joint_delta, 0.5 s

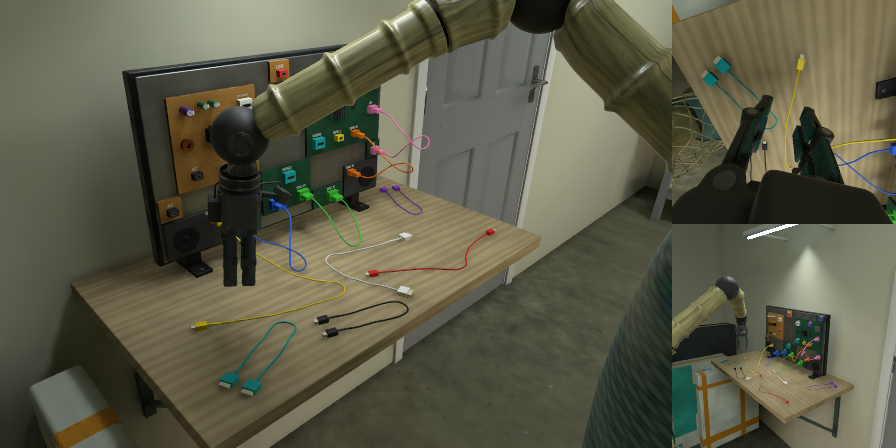R joints 130 -6 52 85 -41 -57 -1, 708 255 128, 5 6 -100, 90 -43 2, 40. Torso joints 551. Camera 14 575 589, 71 -54 -45, -60 -80 1

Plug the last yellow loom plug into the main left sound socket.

R415452488404485496411500
